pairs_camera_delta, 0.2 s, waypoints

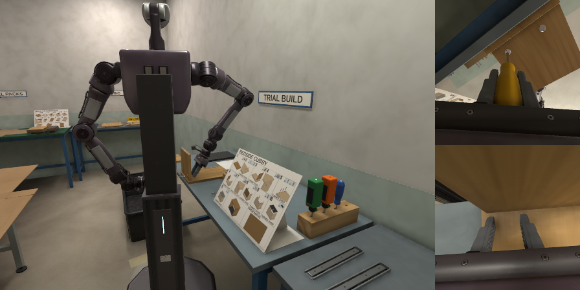R -150 181 1386, -50 87 -1, -40 -22 89, 36. L -312 200 1319, 93 -9 37, -29 -80 53, 27. Base. Camera 556, 0 -97 -24

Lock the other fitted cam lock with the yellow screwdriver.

R: position x=+0 y=+0 z=+0 | L: position x=-1 y=-1 z=+1 rotation rx=-21.4 ry=+2.3 rz=-9.0 grip=-27
